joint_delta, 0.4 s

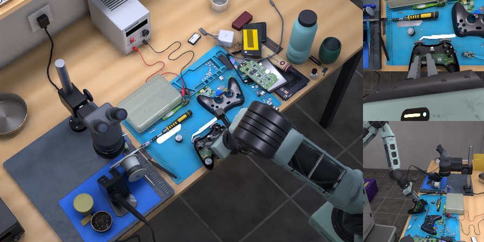R joints -37 46 -32 133 148 32 44, 687 -41 69, 53 10 -84, 17 -99 -1, 16. Torso joints 654. Camera 123 562 1716, 36 -31 -88, -65 -76 0

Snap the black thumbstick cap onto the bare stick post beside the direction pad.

R501519502494510512498484
